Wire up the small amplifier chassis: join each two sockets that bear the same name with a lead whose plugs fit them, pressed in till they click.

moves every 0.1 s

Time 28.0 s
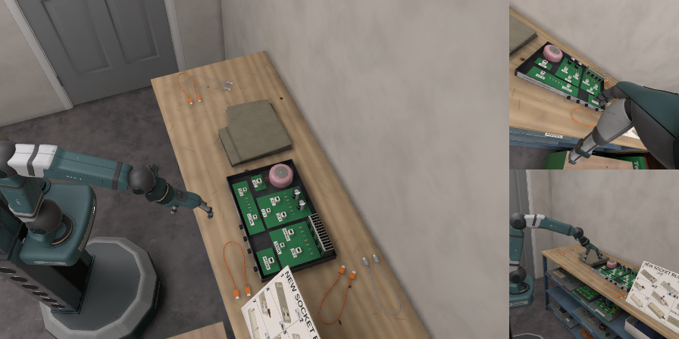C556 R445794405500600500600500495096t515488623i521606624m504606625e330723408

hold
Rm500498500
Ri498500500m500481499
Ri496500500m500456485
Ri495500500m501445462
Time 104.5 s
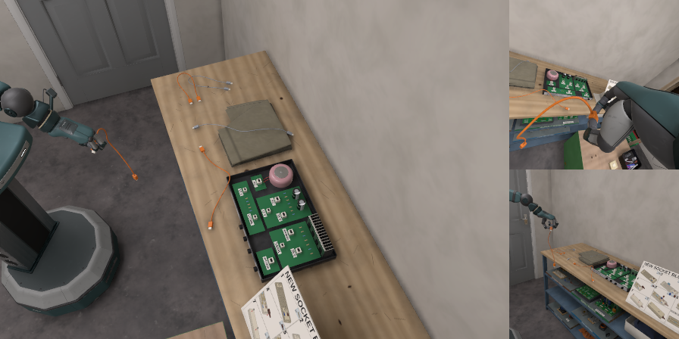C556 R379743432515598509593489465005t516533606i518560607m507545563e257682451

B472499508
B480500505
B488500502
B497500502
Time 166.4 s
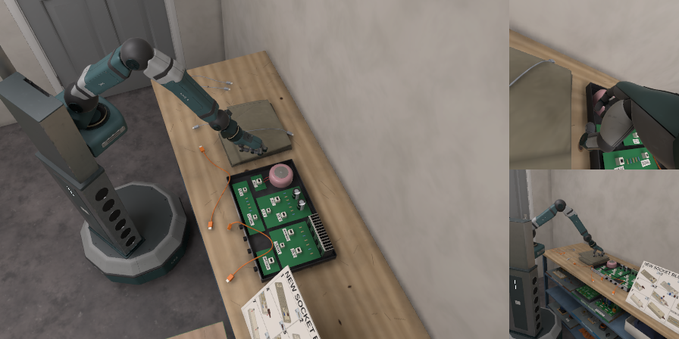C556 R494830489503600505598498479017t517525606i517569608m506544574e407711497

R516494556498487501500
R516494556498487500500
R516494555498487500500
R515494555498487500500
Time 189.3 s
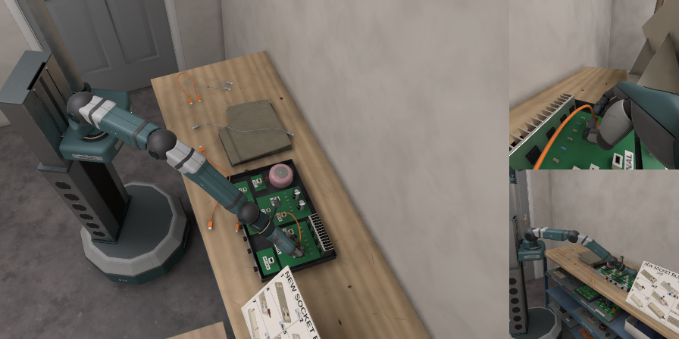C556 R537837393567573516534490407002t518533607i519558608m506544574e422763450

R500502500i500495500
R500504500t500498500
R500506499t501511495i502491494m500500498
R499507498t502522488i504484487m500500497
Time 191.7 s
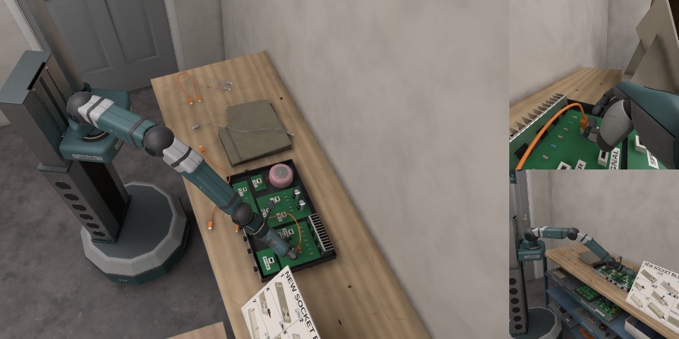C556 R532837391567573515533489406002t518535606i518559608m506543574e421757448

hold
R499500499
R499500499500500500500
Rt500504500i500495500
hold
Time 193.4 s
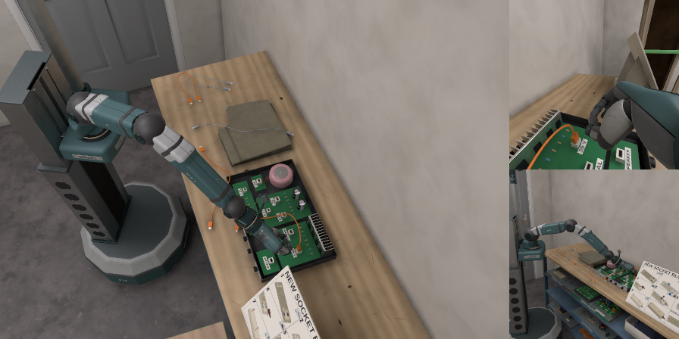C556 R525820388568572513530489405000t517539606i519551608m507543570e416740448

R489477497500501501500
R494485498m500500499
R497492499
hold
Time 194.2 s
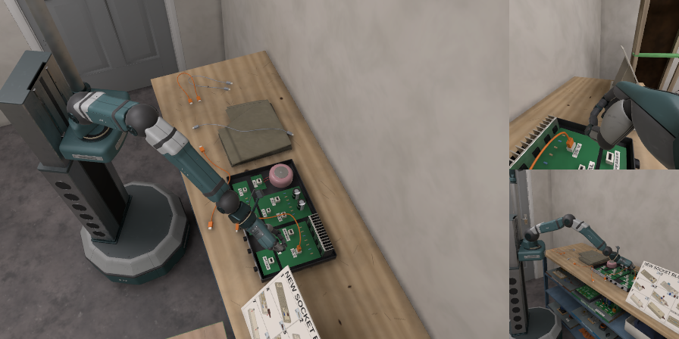C556 R520814388568572512528489405000t517539606i519551608m507543569e413732449

R481511511500502496500t500486501i498517500m499501504
R472516516500502494500t500485501i498519500
R464522521500503492500t499489501m500500502
R459525525499503491500t499495499m500500502
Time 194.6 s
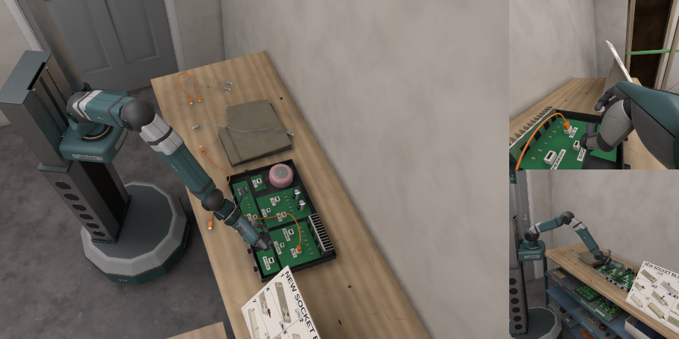C556 R507821395575565509524486404019t517524607i517571608m506544572e411727450

R457527526499502491500t500498499i500501500
R457527527499502491500m500500502
R457528527500502491500
R457527526500502491500
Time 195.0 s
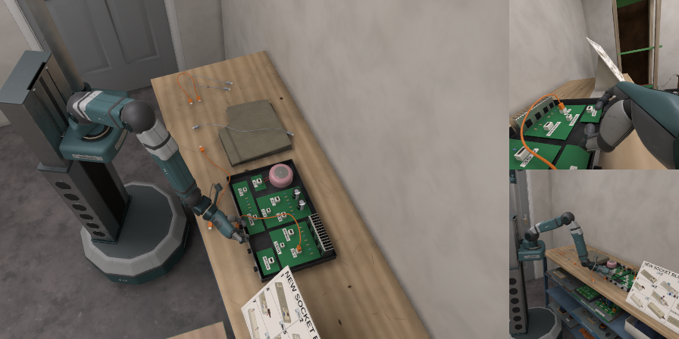C556 R488832407584555505518482403020t517523606i517571608m506544574e411728449

R462525523500502491500
R469521519500502492500
R478515514500501495500
R487509509500500497500
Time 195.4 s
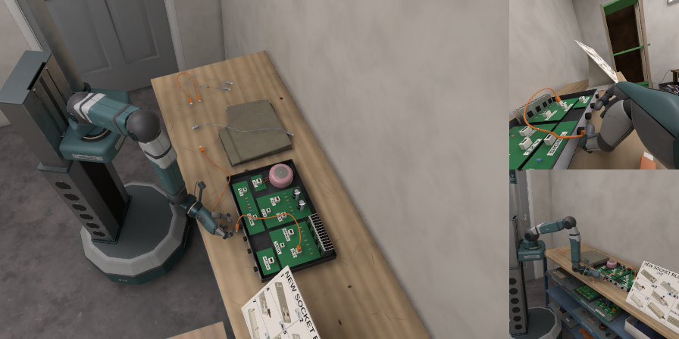C556 R477839413588547503514480403020t517523606i517571608m506544575e413736447

R494504504
hold
R500500500500500500500
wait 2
R497499496500501500500
R493498492500502500500
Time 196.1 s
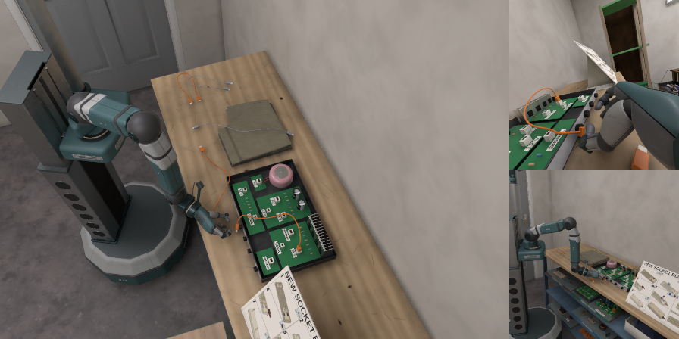C556 R475840414589546502513480403020t517523606i517571608m506544575e413737446

R486496484500504500500
R479494477500506500500
R471493469500508500500
R467492464500510499500
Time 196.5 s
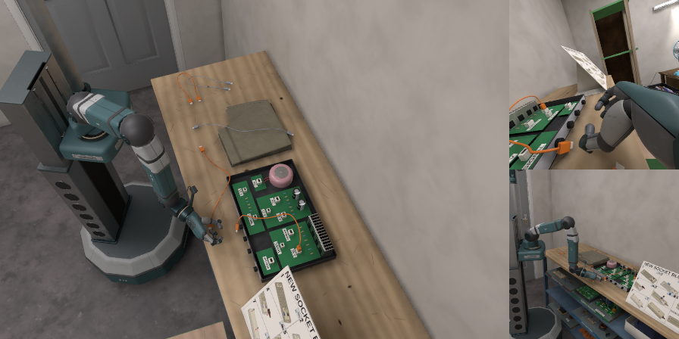C556 R466838404589546495505480402020t517523606i517571608m506544575e409735441

R465491462500510499500
R464490461500511499500
R464491461500511500500
R464491461499510500500
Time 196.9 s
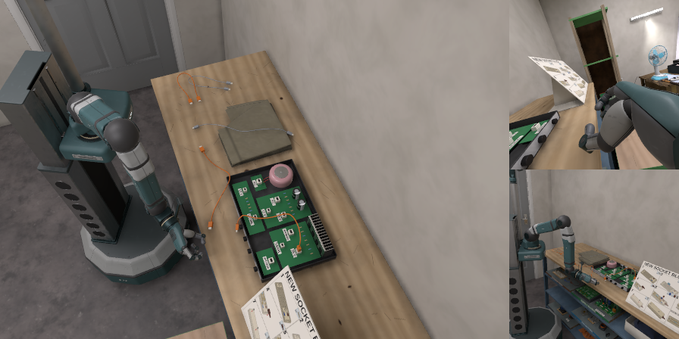C556 R451834387587545481489480403020t517523606i517571608m506544575e399731434

R464491461499510500500
R464491460500510499500
R463490460500510499500
R463490460500510500500
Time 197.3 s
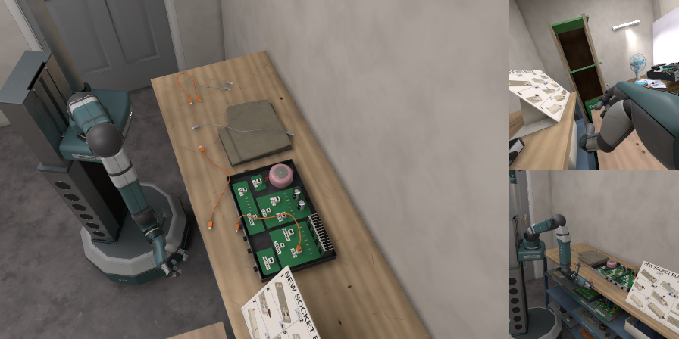C556 R436830370584544468474480406020t517523606i517571608m506544575e389729428

R464491461500510500500
R465491462499509499500
R469492466499508499500
R474493472500507500500
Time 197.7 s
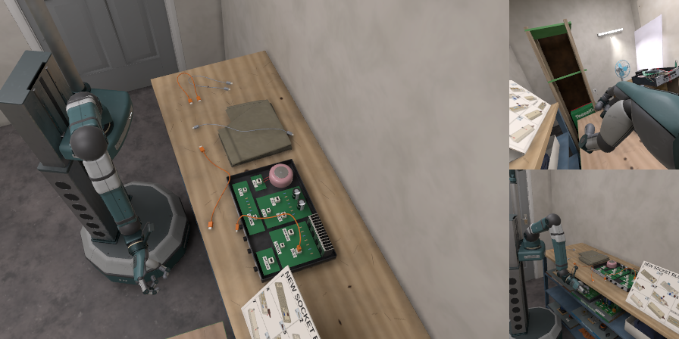C556 R422826354579543457462479410020t517523606i517571608m506544575e380727424

R481495481500505500500
R488497489
R493499494
hold
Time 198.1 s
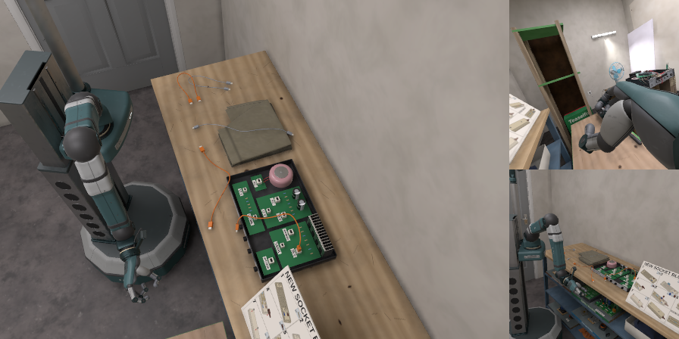C556 R416824348577543453458479412020t517523606i517571608m506544575e376726423

R499500500500500500500
hold
hold
hold
R501500500 B498500503
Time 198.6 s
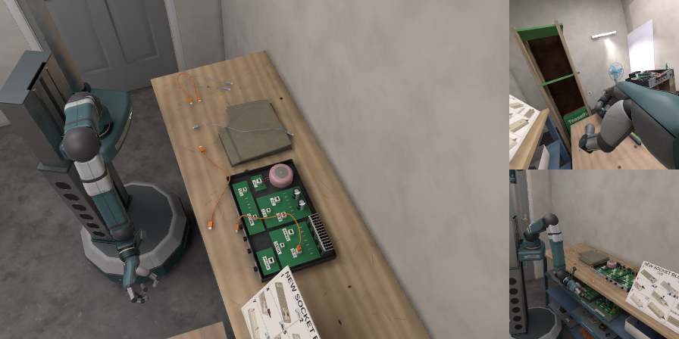C556 R416824348577543453458479412020t517523606i517571608m506544575e376726423

B492500516
B483500534
R500499501 B475499550
B470498561
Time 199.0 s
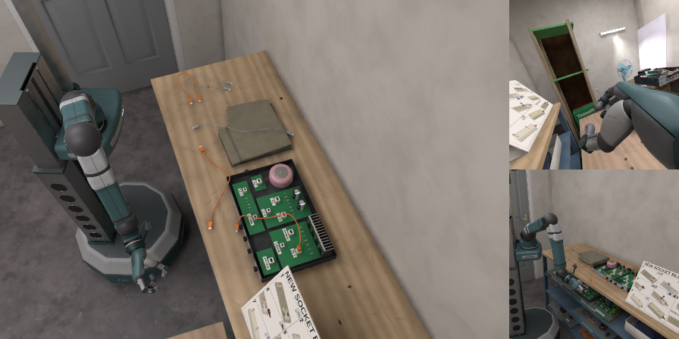C556 R424824359582543462468479408020t517523606i517571608m506544575e376727427

R500500501 B468498566
R500500501 B468498564
B470498559
B475499549
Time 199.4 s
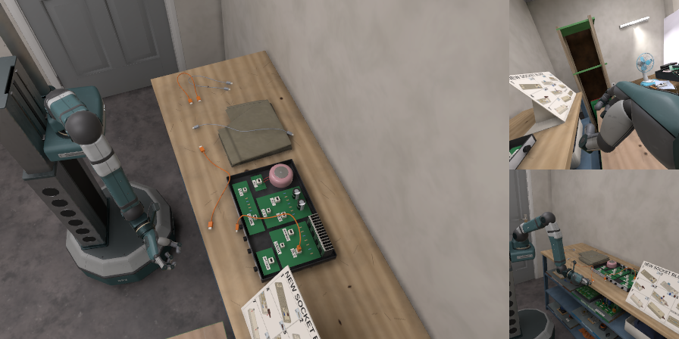C556 R435824379588543478486479403020t517523606i517571608m506544575e375726437

B482499534
R501500499 B491500517
B501500510
R500501499 B511500518
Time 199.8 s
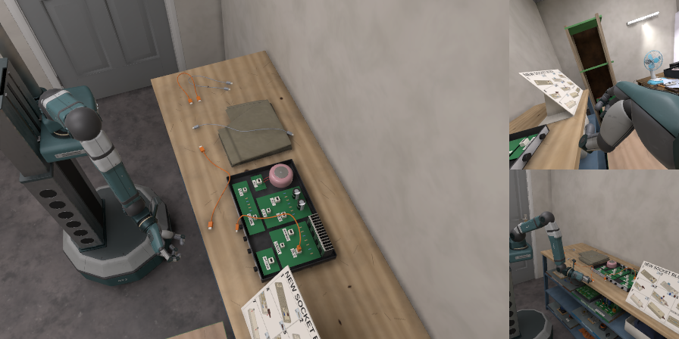C556 R438824385589543483491479403020t517523606i517571608m506544575e374726441

R501501501 B519500537
B526501553
R501500501 B531502563
R501500501 B533502567
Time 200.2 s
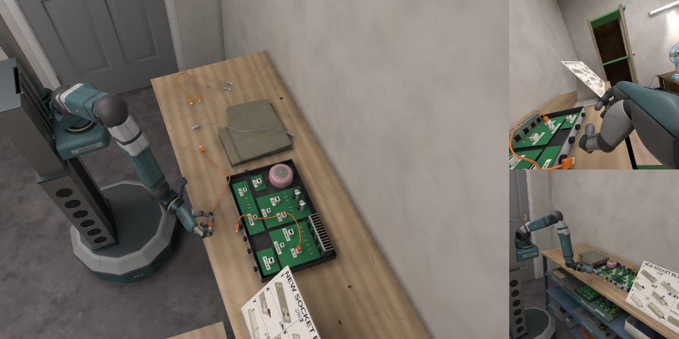C556 R465824411590543498507479402020t517523606i517571608m506544575e391726454

B532502564
B529501557
B523501546
B516500532
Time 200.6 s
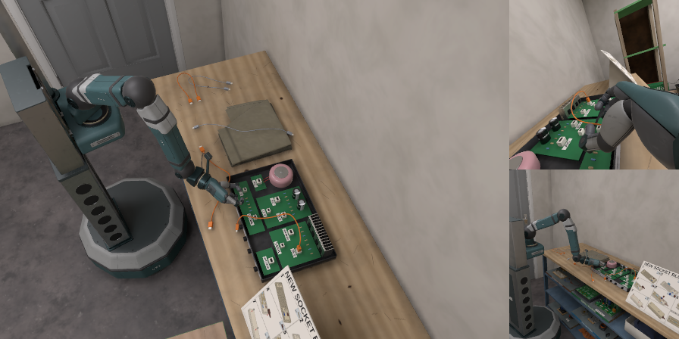C556 R487824441589543512523479405020t517523606i517571608m506544575e408726472

R499499499 B507500515
R499499498
hold
R500500500
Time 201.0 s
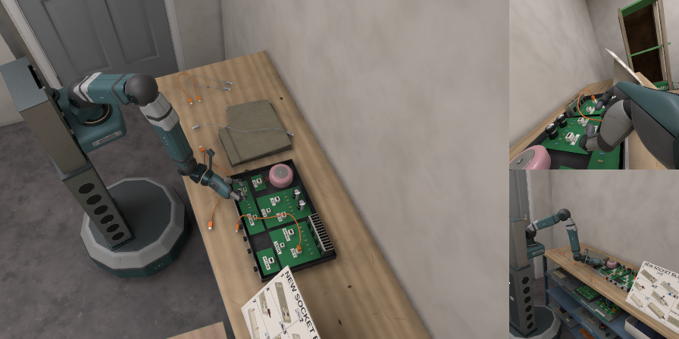C556 R489824443589543513524479405020t517523606i517571608m506544575e410726475

hold
hold
hold
R496502499
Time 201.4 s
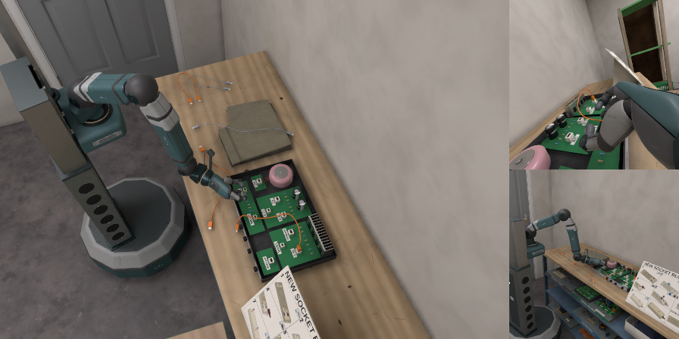C556 R489824443589543513524479405020t517523606i517571608m506544575e410726475

R490504499500501500500
R481507497500502500500
R472511495500503499500
R466515492500505499500
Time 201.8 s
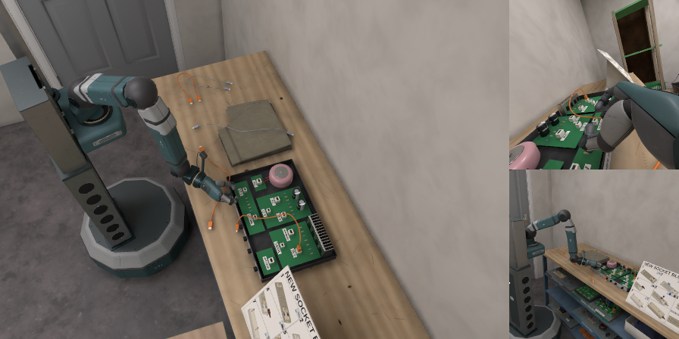C556 R479828441590542509520479404020t517523606i517571608m506544575e410728472

R465518488500506500500
R473520481500506500500
R486520474500506499500
R501519465500506499500
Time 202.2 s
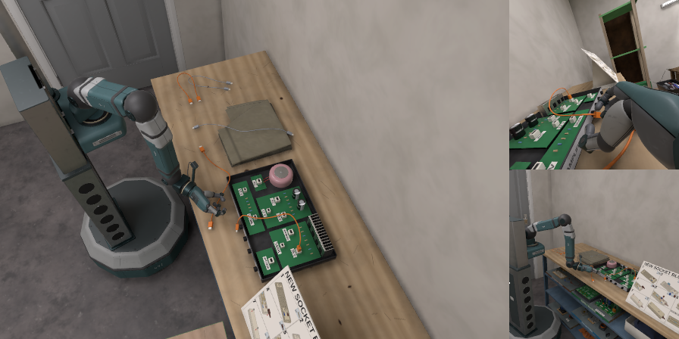C556 R470837432591542502511479403020t517523606i517571608m506544575e409735465

R510518460500505500500
R513515463500504500500
R512512469500503500500
R508508478500502500500
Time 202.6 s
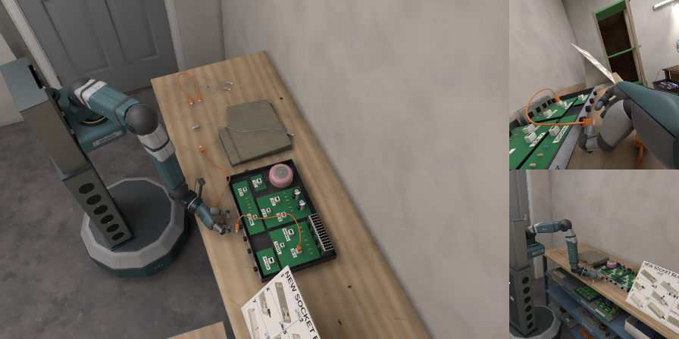C556 R476843417591541497506479402020t517523606i517571608m506544575e409744460

R504504486
R502501493500501500500
hold
hold
hold
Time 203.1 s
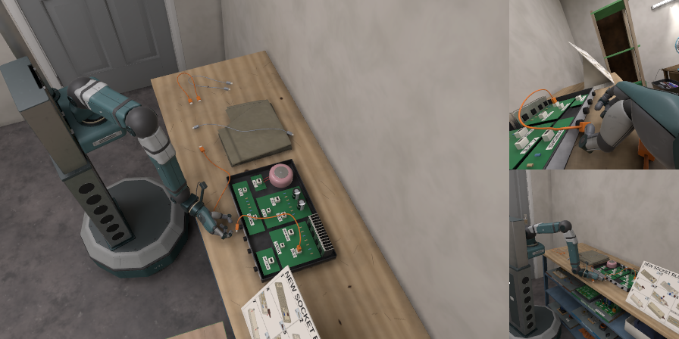C556 R476843415591541496505479402020t517523606i517571608m506544575e408745458

R502504501
R506508502500499501500
R510509504500498501500
R511507504
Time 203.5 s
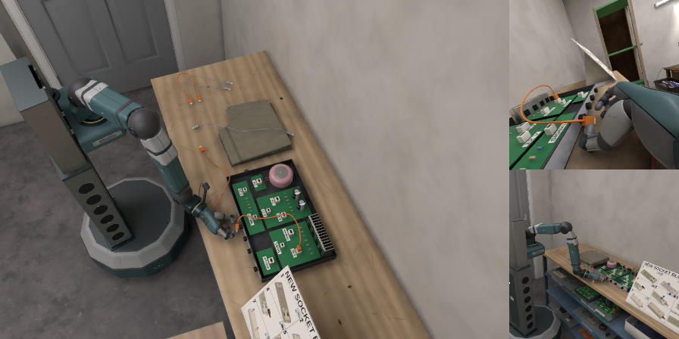C556 R480846416591542498507479402020t517523606i517571608m506544575e409748459

R509504503500499500500
R506502502500499500500
R503500502
R501500501
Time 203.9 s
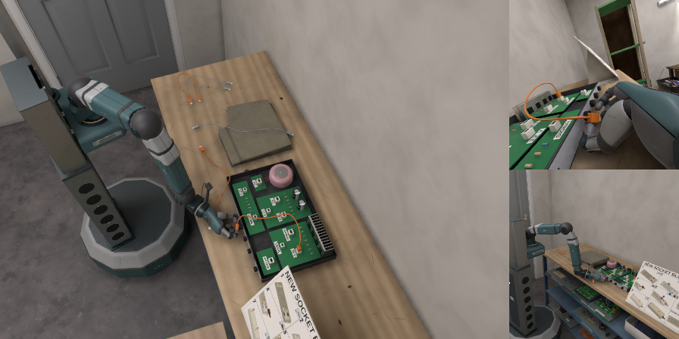C556 R482847417591542499508479402020t517523606i517571608m506544575e411749460

hold
Rt499500501
Rt500505500i500495500
hold
R501501501i500495500
Ri501495500
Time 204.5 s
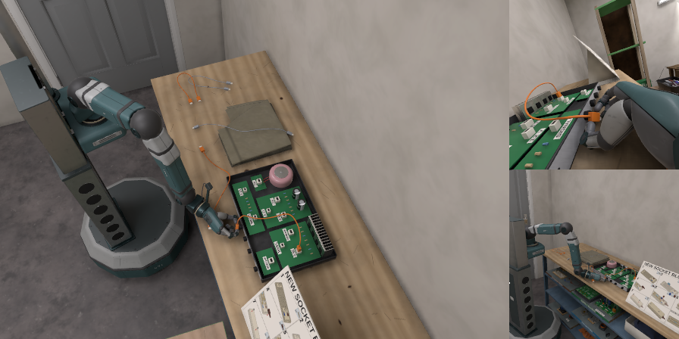C556 R482847417591542499508479402013t517527606i517566608m506544575e411750460

Rt500501500i501495500
R500499500t500502500i501495500
Rt500503500i500495500
Rt500504500i500495500
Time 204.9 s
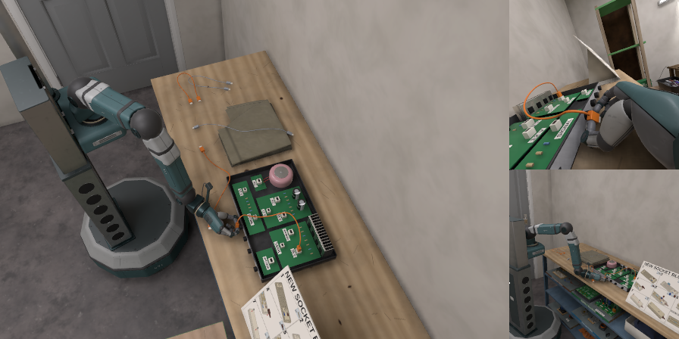C556 R482847417591542499508479402009t518529606i518562608m506544575e411749460

R500499500t500504500i500499500
Rt500506497i501494496m500500498
R500498500t501513493i503486491m500500497
Rt502518490i504481487m500500497
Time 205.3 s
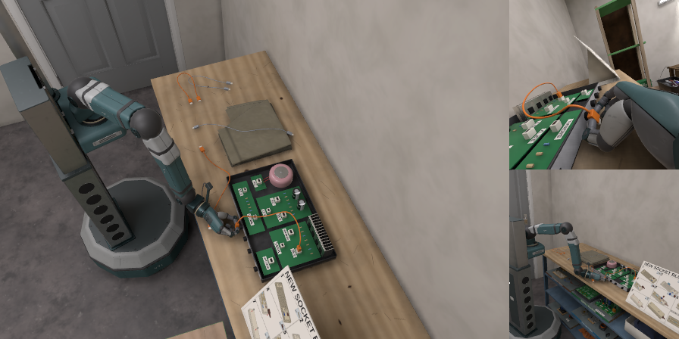C556 R482847417591542499508479403004t518533605i518559608m506544573e411749460

Rm500500497
Rt502517492i504480487m500500497
Rm500500497
Rm500500497
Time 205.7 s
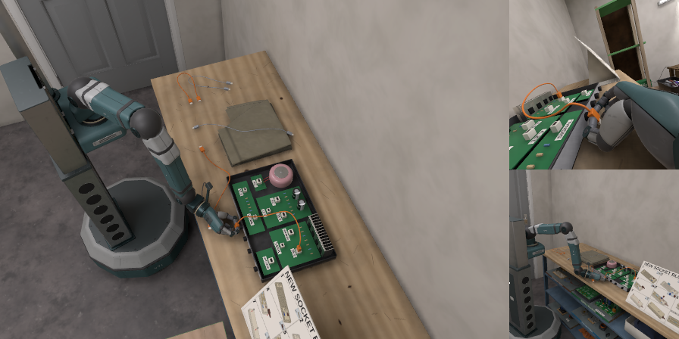C556 R482847417591542499508479403002t519535604i519559608m506544569e411749460

Ri504479486m500500497
hold
Ri504479485m500500497
hold
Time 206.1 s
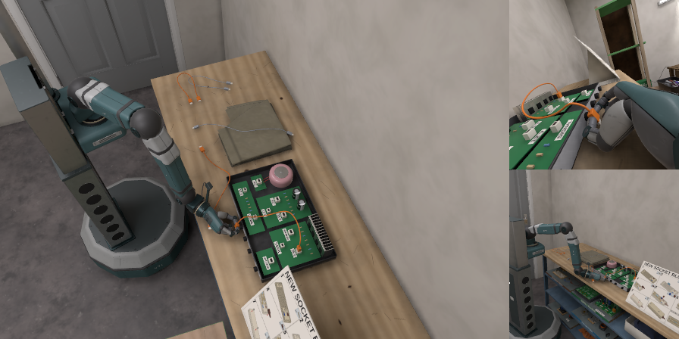C556 R482847417591542499508479403002t519535605i519559609m506544565e411749460

hold
R499498500m500501498
R498494499
R498487499
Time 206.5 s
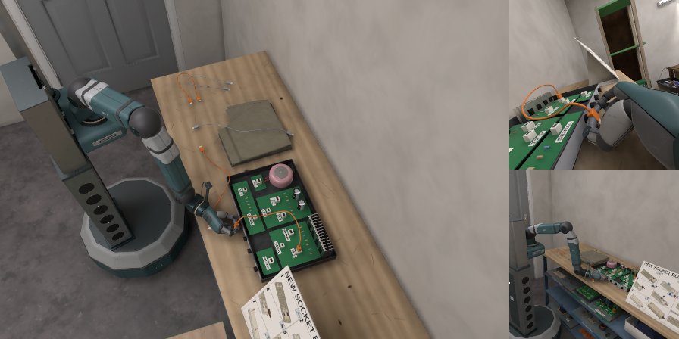C556 R481845416591542499508479402002t519535605i519559609m506545563e410748460

R498479499
R498474500
R499473500
R500477500
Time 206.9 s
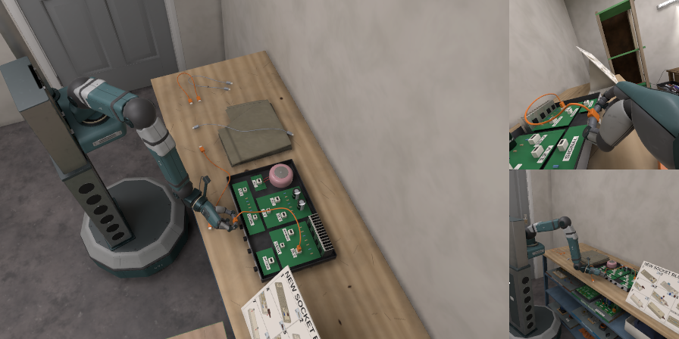C556 R481834416591542498508479402002t519535605i519559609m506545563e408738461

R500484500
R500492500
hold
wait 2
Rt501516493i505479484
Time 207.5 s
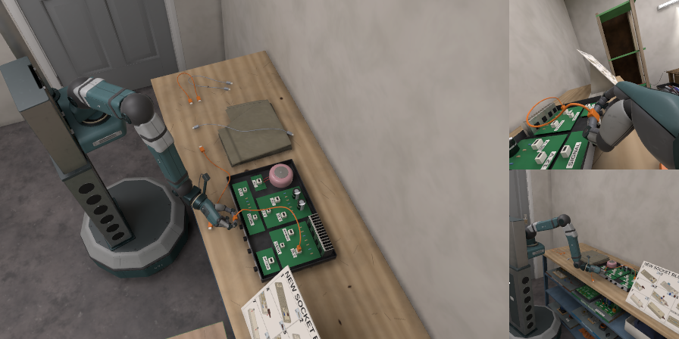C556 R481831416591542498508479402002t519535605i519559609m506545563e407735462

hold
hold
hold
hold
hold
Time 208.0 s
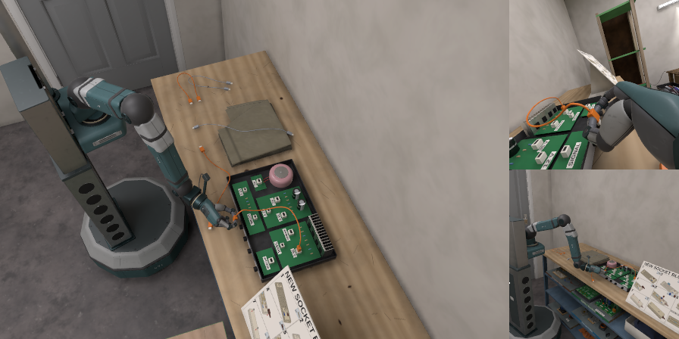C556 R481831416591542498508479402002t519535605i518559609m506545563e407735462

R506500501500499501500
R514501503500498502500
R526504507501496503500
R537506509503495505500
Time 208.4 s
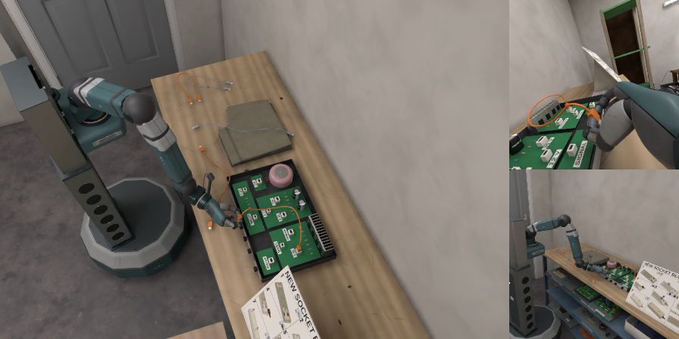C556 R487832418590544501511480403002t519535605i518559609m506545563e408736464

R546508511503494506500
R551508512503493507500
R549507512503494507500t500516493i505479483
R542505511502495506500
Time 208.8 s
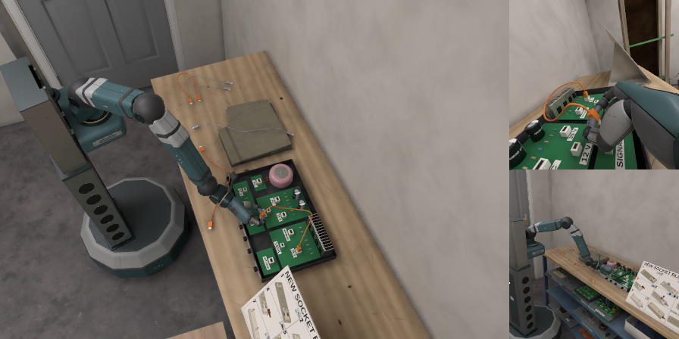C556 R508836423585552512522486403002t519535605i518559609m506545563e414741469

R530504507501496505500
R518502504
R508501502500499501500
hold
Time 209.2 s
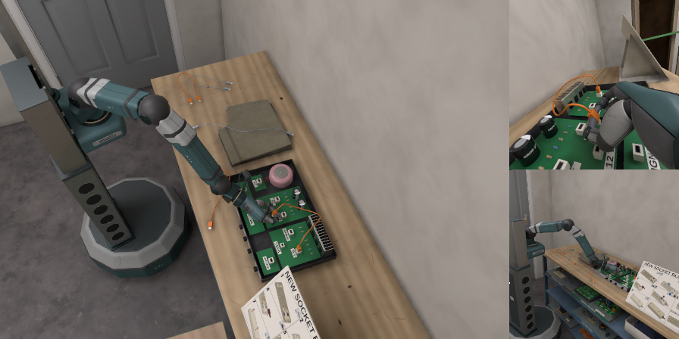C556 R517837426581556516527488404003t518534605i518559609m506545563e416745471

hold
hold
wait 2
R505500502500499501500t500512495i504481485
R511501504500498502500t500510497i504483487
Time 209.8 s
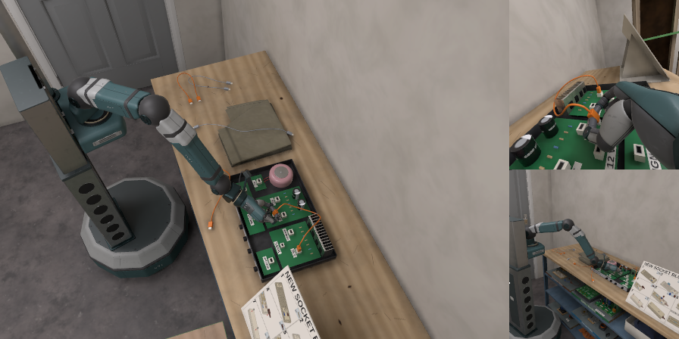C556 R517837426581556516527488404003t518534605i518559609m506545563e417745471

R518501506500497502500t499508497i503485488
R523501508499497502500t500507498i503486490
R524501508499496502500i503487490
R522503507499497502500t499507498i502488491
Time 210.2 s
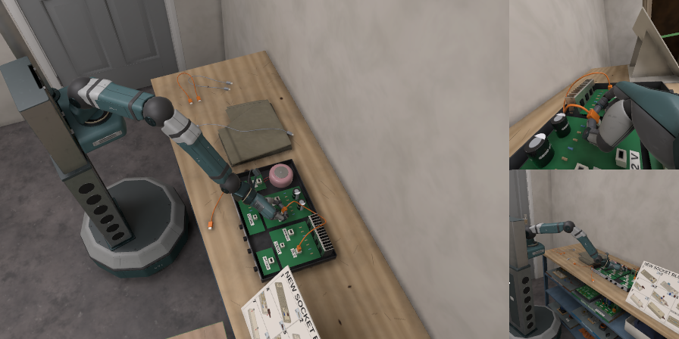C556 R526838429578559519532489406004t518533607i518558608m506545563e419750473

R515507505t499507497
R505512502500499501500t499507497
R497510499i503489492
R494504497500501500500
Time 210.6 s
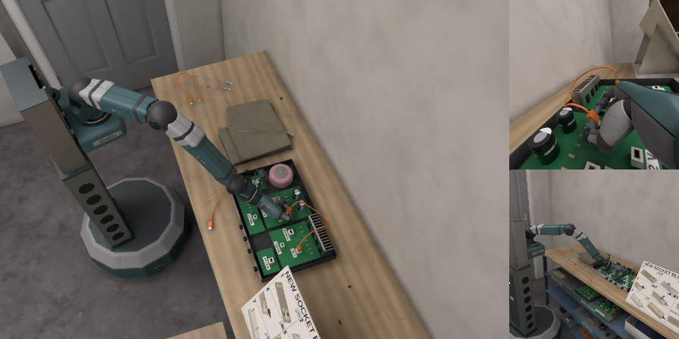C556 R530842430577561520534489406004t518532607i520558608m506545563e420755474

R492501496t500506497i501489493
R493499496
R495500498
R498500500500500500500
